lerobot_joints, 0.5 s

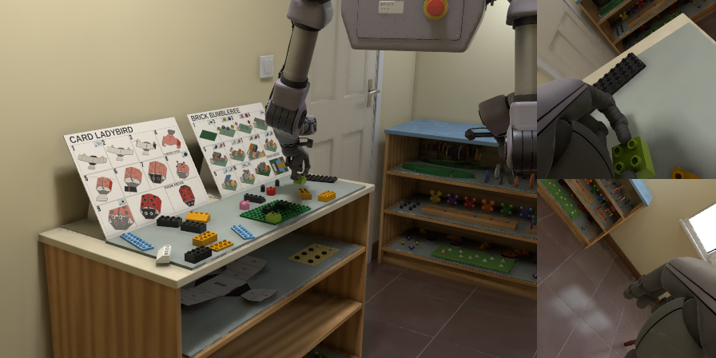R joints -19 6 125 158 68 -166, 377 -259 971, 3 -31 -95, 96 -24 11, 96, tips 15 -12 123, 26 105 124, 5 106 125, -16 106 122, -40 102 103. L joints 8 17 72 24 -44 -12, 510 403 853, 0 1 -100, -100 5 0, 14, tips 14 -26 108, 23 -66 110, 5 -44 67, -11 -40 59, -27 -38 54. Torso joints 635. Base. Camera -1349 -169 1361, 91 33 -25, 35 -94 1
{"right_j1.pos": -19.0, "right_j2.pos": 5.7, "right_j3.pos": 124.7, "right_j4.pos": 157.9, "right_j5.pos": 68.3, "right_j6.pos": -166.0, "right_grip.pos": 100, "right_thumb_x.pos": 15.0, "right_thumb_y.pos": -12.1, "right_thumb_z.pos": 123.1, "right_index_x.pos": 25.9, "right_index_y.pos": 105.4, "right_index_z.pos": 124.4, "right_middle_x.pos": 5.0, "right_middle_y.pos": 106.3, "right_middle_z.pos": 125.3, "right_ring_x.pos": -16.1, "right_ring_y.pos": 106.2, "right_ring_z.pos": 121.7, "right_little_x.pos": -39.7, "right_little_y.pos": 102.0, "right_little_z.pos": 103.2, "left_j1.pos": 7.9, "left_j2.pos": 16.9, "left_j3.pos": 71.7, "left_j4.pos": 23.7, "left_j5.pos": -43.7, "left_j6.pos": -11.8, "left_grip.pos": 15, "left_thumb_x.pos": 13.5, "left_thumb_y.pos": -25.6, "left_thumb_z.pos": 108.3, "left_index_x.pos": 22.6, "left_index_y.pos": -65.6, "left_index_z.pos": 109.8, "left_middle_x.pos": 5.0, "left_middle_y.pos": -43.6, "left_middle_z.pos": 67.2, "left_ring_x.pos": -11.5, "left_ring_y.pos": -40.5, "left_ring_z.pos": 59.0, "left_little_x.pos": -27.3, "left_little_y.pos": -38.1, "left_little_z.pos": 53.9, "t1.pos": 634.9, "forward.pos": 0.0, "left.pos": 0.0, "turn_left.pos": 0.0}

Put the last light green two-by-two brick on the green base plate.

{"right_j1.pos": -19.0, "right_j2.pos": 5.6, "right_j3.pos": 124.7, "right_j4.pos": 157.8, "right_j5.pos": 68.2, "right_j6.pos": -166.0, "right_grip.pos": 100, "right_thumb_x.pos": 15.0, "right_thumb_y.pos": -12.0, "right_thumb_z.pos": 123.1, "right_index_x.pos": 25.9, "right_index_y.pos": 105.4, "right_index_z.pos": 124.4, "right_middle_x.pos": 5.0, "right_middle_y.pos": 106.3, "right_middle_z.pos": 125.3, "right_ring_x.pos": -16.1, "right_ring_y.pos": 106.2, "right_ring_z.pos": 121.8, "right_little_x.pos": -39.7, "right_little_y.pos": 102.0, "right_little_z.pos": 103.2, "left_j1.pos": -17.1, "left_j2.pos": 25.9, "left_j3.pos": 92.9, "left_j4.pos": 27.0, "left_j5.pos": -38.5, "left_j6.pos": -2.6, "left_grip.pos": 0, "left_thumb_x.pos": 18.3, "left_thumb_y.pos": -47.0, "left_thumb_z.pos": 98.8, "left_index_x.pos": 21.6, "left_index_y.pos": -44.9, "left_index_z.pos": 98.0, "left_middle_x.pos": 5.0, "left_middle_y.pos": -44.6, "left_middle_z.pos": 62.8, "left_ring_x.pos": -11.6, "left_ring_y.pos": -42.4, "left_ring_z.pos": 56.2, "left_little_x.pos": -27.5, "left_little_y.pos": -40.0, "left_little_z.pos": 51.2, "t1.pos": 634.9, "forward.pos": 0.1, "left.pos": 0.0, "turn_left.pos": 0.0}
